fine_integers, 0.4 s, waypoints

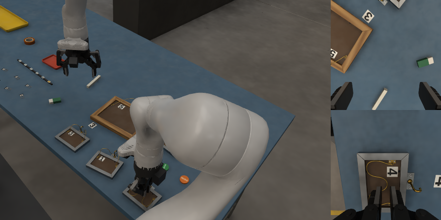R 384 -124 45, -1 -1 -100, 100 10 -1, 11. L 480 324 164, 0 0 -100, -74 68 0, 85. Camera 22 -445 807, 58 46 -67, 69 -72 11
38437,-12424,4535,-21071,-23259,152,1117,47952,32407,16366,12637,-28747,-14,8540

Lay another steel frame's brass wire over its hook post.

38304,-12265,3135,-20939,-23410,29,1117,47925,32425,16384,12725,-28719,-12,8540
